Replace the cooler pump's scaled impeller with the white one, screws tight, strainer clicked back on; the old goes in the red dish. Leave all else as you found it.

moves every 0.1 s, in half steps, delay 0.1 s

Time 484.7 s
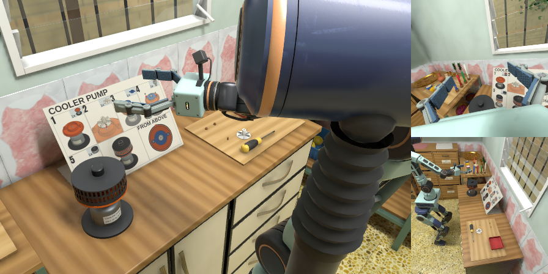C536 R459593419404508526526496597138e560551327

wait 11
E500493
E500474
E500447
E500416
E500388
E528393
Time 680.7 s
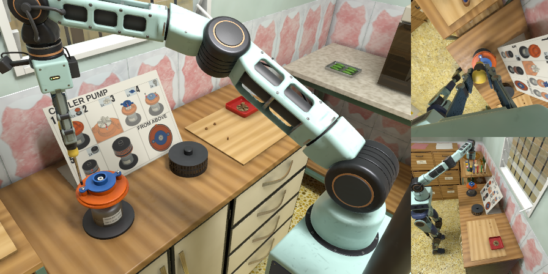C536 R425610404500600500447500585032e511562408

R522500521500424500500
R528498523498414499500
R528498523500408497500
R529500525500406497500
R527498524501408498500
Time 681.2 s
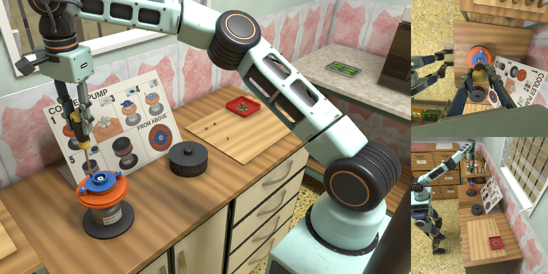C536 R432610410500600500403500524032e518561416

R527498524501408498500
R528498523500408497500
R528500523500406497500
R527500524500408497500
R527498524500410497500e528502523
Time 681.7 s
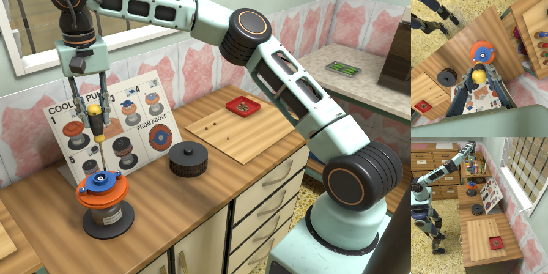C536 R439609416500600500419500441032e525562424

R525500520498420499500e526496519
R520502517500436500500
R512512511500460500500
R507520505501478498500
R502516501
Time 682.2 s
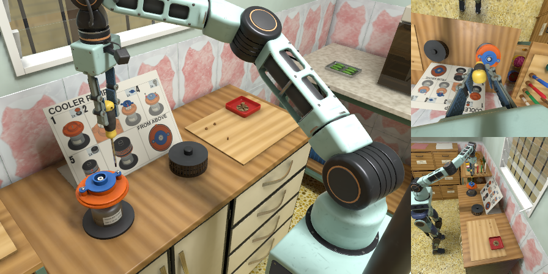C536 R444611421500600500465500407032e529563428

R500504500500498500500
hold
R500500500
hold
hold
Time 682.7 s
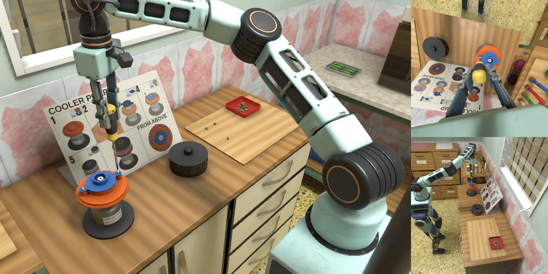C536 R444612421500600500467500406032e529563428

R498502499
R498506499500502500500
R500516500
R501522498500508500500
R501516498499544502500
R501514498497584500500
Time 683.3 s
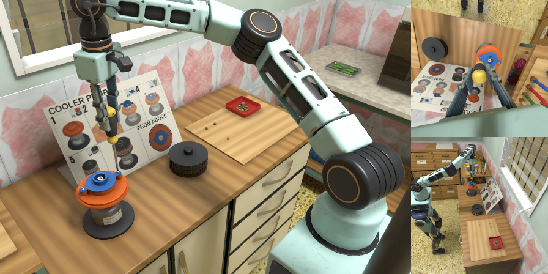C536 R444614421499600501460501408032e530563429

R501514498498604499500
R500514497498610499500
R500514497497608500500
R498514499497610500500
R498514499497610500500
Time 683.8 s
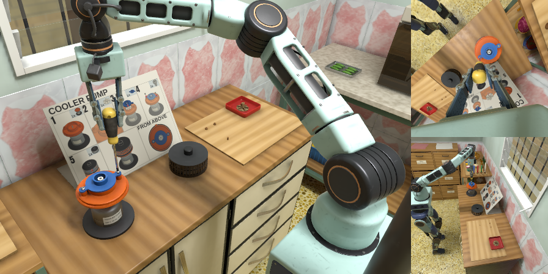C536 R445614420499600501402499481032e532557426

R497514498497608500500
R497514498497608500500e500490493
R497514498497612500500
R497514498497610500500
R496514499497610500500
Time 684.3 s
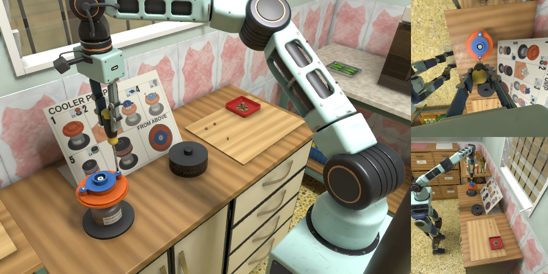C536 R444615420500600501433499574032e532552422

R496512499497608500500
R496512499497610500500
R497512500497608500500
R497512500497610500500
R497512500497610500500
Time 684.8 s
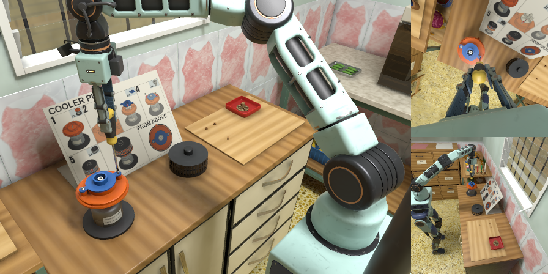C536 R443615420500600501527499596032e531548416

R497512500499610502500
R497512500499608502500
R496512502497610500500
R498512503497608500500
R499512502499610502500
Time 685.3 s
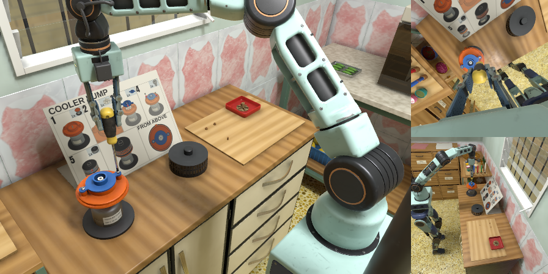C536 R443615420500600500596500527032e530544411

R500510500499608502500e503496495
R499510502499600502500e503500502
R499508502499564502500
R499508502499526502500
hold
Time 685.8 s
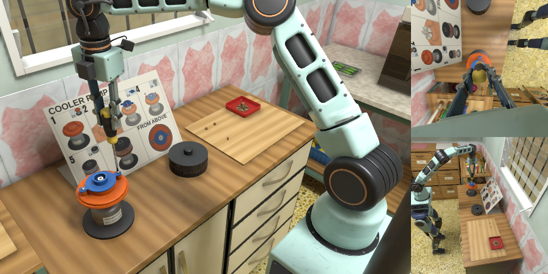C536 R443615421500600500587500451032e530542409

hold
R497500500
R497494500500492500500
R498492499500454500500
R498494499499414502500
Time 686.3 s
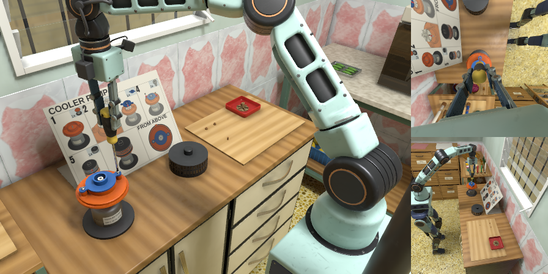C536 R443614421501600500590500456032e530543410

R498498499500398500500
R498500499501392498500
R498500496501390498500
R501500496498390499500
R502500497498392499500
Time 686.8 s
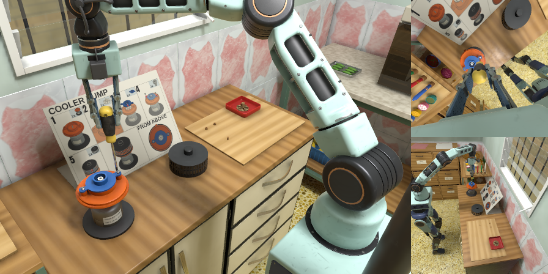C536 R443614420500600500587500549032e531547415

R502500497500392500500
R502500497500390500500
R501500498501392498500
R501500498501392498500
R503500500500394500500
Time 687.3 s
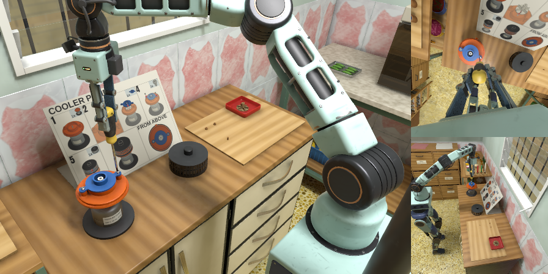C536 R443614420500600500504500600032e531551420

R503500500498392499500e501526523
R503500500500392497500
R502502501501390498500
R502500501500392500500
R503500502498394499500
